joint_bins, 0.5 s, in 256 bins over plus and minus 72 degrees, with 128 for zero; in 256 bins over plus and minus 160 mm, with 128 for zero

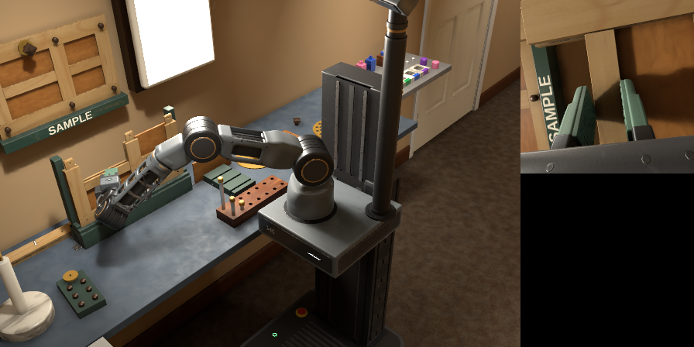R joints 35 63 70 -91 89 -138, 425 -481 1018, -54 -84 0, 0 0 -100, 29. Torso joints 542. Base. Camera 1062 884 1964, -56 -61 -56, -71 70 -5

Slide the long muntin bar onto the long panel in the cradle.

128 131 126 128 128 128 113 128 128 128 128
